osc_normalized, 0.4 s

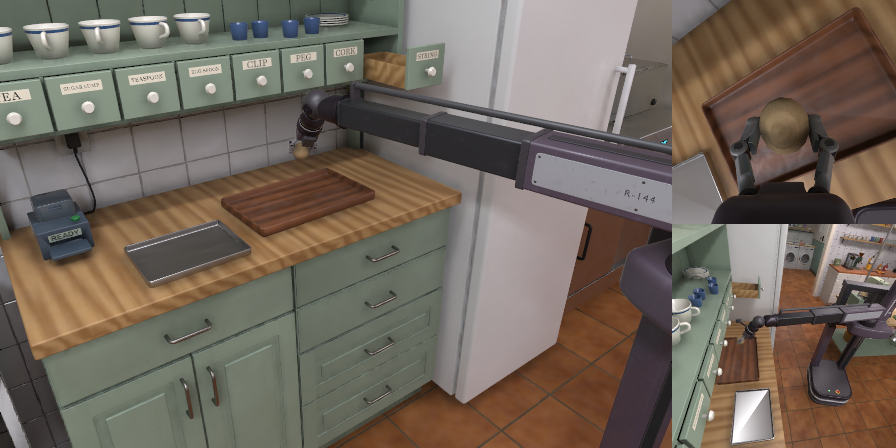R 421 -950 168, 6 -58 -82, -97 17 -18, 45. Camera 870 401 672, -34 -82 -46, -92 38 -1

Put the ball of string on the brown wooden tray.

[-0.001, 0.001, -0.255, 0.000, 0.000, 0.000, -0.04]
